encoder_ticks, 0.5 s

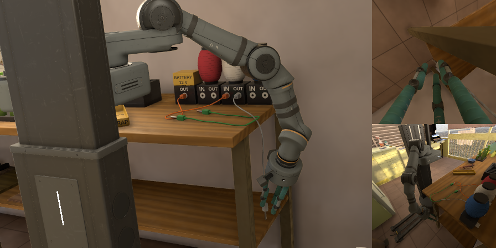R joints 55 -4 112 54 -115 -40 71, 449 -286 502, 29 38 -88, -34 90 28, 33. Torso joints 743. Base. Camera -817 -718 1127, 85 48 -24, 47 -88 -10
2674,2007,3323,2660,736,1593,2855,33,743,0,0,2048

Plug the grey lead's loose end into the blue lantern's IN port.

2653,1999,3344,2639,754,1606,2858,33,743,0,0,2048
